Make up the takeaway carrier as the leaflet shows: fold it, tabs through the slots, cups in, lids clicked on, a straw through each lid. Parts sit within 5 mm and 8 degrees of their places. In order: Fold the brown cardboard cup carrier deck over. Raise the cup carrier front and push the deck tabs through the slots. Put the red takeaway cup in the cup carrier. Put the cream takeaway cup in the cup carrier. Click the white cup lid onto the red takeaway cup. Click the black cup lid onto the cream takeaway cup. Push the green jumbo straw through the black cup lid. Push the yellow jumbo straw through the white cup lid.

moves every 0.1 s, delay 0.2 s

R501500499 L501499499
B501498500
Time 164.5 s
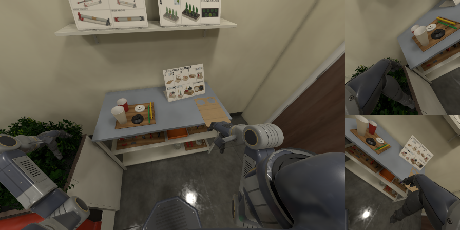C548 R552623318500600500477500597096t515488623i521606624m504606625r487607622l472604602e567636252 L366636318500600500523500403096t515512623i521394624m504394625r487393622l472396602e416628250

B503494499
B506487497
B509480495
B512473494
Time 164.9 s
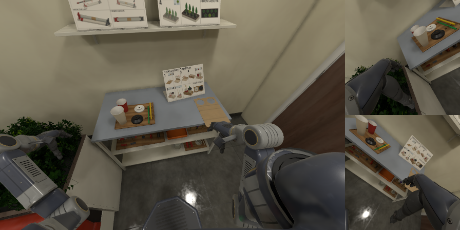C548 R552623318500600500477500597096t515488623i521606624m504606625r487607622l472604602e568636253 L366637319500600500523500403096t515512623i521394624m504394625r487393622l472396602e417629251

B514467493
B517462492
B519457490
B521452489
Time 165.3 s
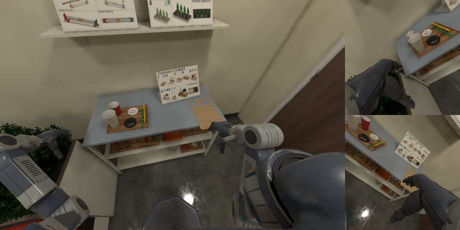C548 R552623318500600500477500597096t515488623i521606624m504606625r487607622l472604602e567636253 L366636319500600500523500403096t515512623i521394624m504394625r487393622l472396602e416628250

B523448488
B525444488
B526440487
B527438486
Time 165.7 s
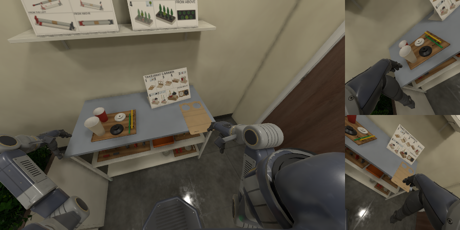C548 R552623318500600500477500597096t515488623i521606624m504606625r487607622l472604602e567636253 L366636318500600500523500403096t515512623i521394624m504394625r487393622l472396602e416628250

B528436486
B529435486
B529434486
B529434485
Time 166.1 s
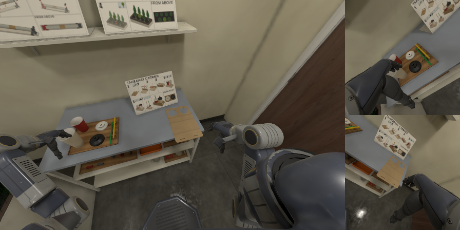C548 R552623318500600500477500597096t515488623i521606624m504606625r487607622l472604602e567636252 L366636318500600500523500403096t515512623i521394624m504394625r487393622l472396602e416628250

B528435485
B528437486
B527439487
B526441487
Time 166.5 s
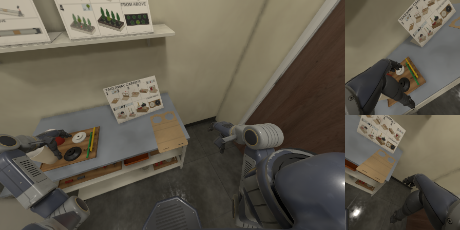C548 R552623318500600500477500597096t515488623i521606624m504606625r487607622l472604602e566636252 L366636318500600500523500403096t515512623i521394624m504394625r487393622l472396602e415628250

B524445488
B522449489
B520453490
B519458490
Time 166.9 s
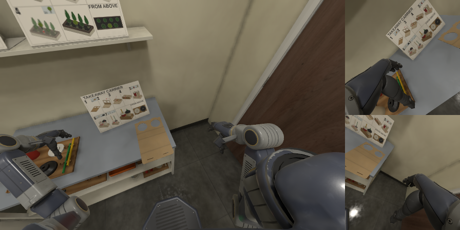C549 R551623317500600500477500597096t515488623i521606624m504606625r487607622l472604602e566636252 L366636318500600500523500403096t515512623i521394624m504394625r487393622l472396602e415628249

B516464492
B513470493
B511476495
B508482496
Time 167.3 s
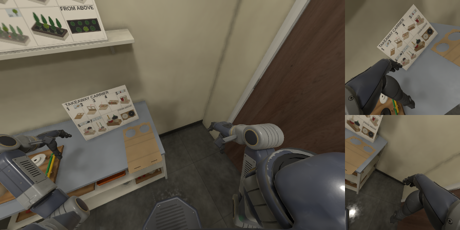C549 R551623317500600499477500597096t515488623i521606624m504606625r487607622l472604602e566636251 L366636318500600500523500403096t515512623i521394624m504394625r487393622l472396602e415628249

B505489498
B502495499
hold
hold
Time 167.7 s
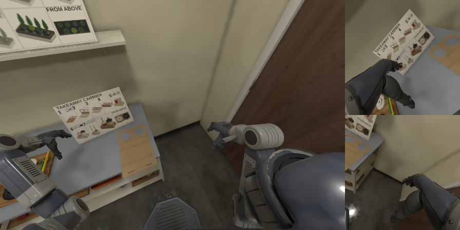C549 R551623317500600500477500597096t515488623i521606624m504606625r487607622l472604602e566636252 L366636318500600500523500403096t515512623i521394624m504394625r487393622l472396602e415628249

hold
hold
hold
hold
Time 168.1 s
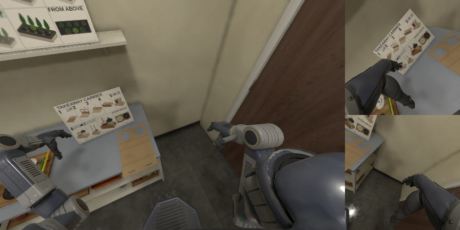C548 R552623318500600500477500597096t515488623i521606624m504606625r487607622l472604602e567636253 L366636318500600500523500403096t515512623i521394624m504394625r487393622l472396602e416629250

hold
hold
hold
hold
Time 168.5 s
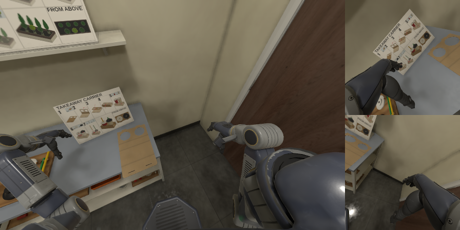C548 R552623318500600500477500597096t515488623i521606624m504606625r487607622l472604602e567636252 L366636318500600500523500403096t515512623i521394624m504394625r487393622l472396602e416628250

Re512501505 Le498502502
R501499499e522502509 Le496505503
Re526502512 L501498500e495506504
Re527502515 Le494507504
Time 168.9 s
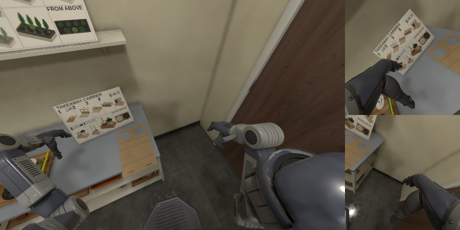C548 R552622318500600500477500597096t515488623i521606624m504606625r487607622l472604602e571635254 L366635318500600500523500403096t515512623i521394624m504394625r487393622l472396602e415628251

Re528502519 Le493509505
Re529502522 Le492510506
Re529501525 Le491511506
Re532497525 Le490511507
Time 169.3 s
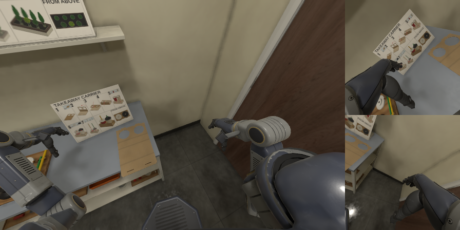C548 R552615318500600500477500597096t515488623i521606624m504606625r487607622l472604602e583630261 L366628318500600500523500403096t515512623i521394624m504394625r487393622l472396602e412626253

Re535492523 Le490511507
Re534489520 Le490511508
Re530489519 Le490511508
Re525489517 Le490510508
